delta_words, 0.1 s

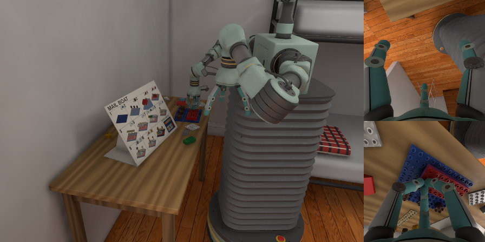R 87 670 1549, 0 100 0, -18 0 -98, 2, tips 0 -9 146, 7 5 146, -8 5 147. L 162 371 861, 0 100 0, -2 0 100, 142, tips 0 82 147, 71 -41 147, -71 -41 147. Base. Camera 714, 1 44 90, 100 -2 0

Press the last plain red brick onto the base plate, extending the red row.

R right 3 down 10 away 1 tipaway 0 open 1t500499500i501500501m500500500 L right 0 B500500500
